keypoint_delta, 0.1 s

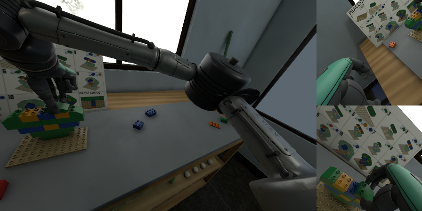R -249 203 252, 1 100 1, -46 0 89, 26, tips 15 25 124, 24 66 125, 6 66 125, -10 43 56, -22 42 51. L -476 122 -77, 0 100 0, 36 0 -93, 54, tips 15 -12 124, 24 -81 126, 6 -82 125, -10 -40 66, -22 -39 59. Base. Head -28 12. Camera 342, 10 52 85, 98 -18 0

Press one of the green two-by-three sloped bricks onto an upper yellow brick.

R499512502495500511509501485t503530490i497485495m500485494r500500500l500500500 L499501502501499499501500499t500500500i500500500r500500500l501500500 B500500500
